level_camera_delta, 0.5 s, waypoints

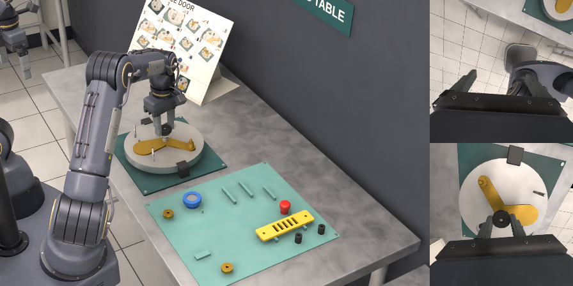R -141 1082 1517, 0 100 0, -71 0 -70, 38. L -538 864 1496, 0 100 0, 70 0 -72, 110. Base. Camera 1172, 0 60 80, 100 -1 0

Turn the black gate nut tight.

R500502499500366500515 L501500500 B500500500
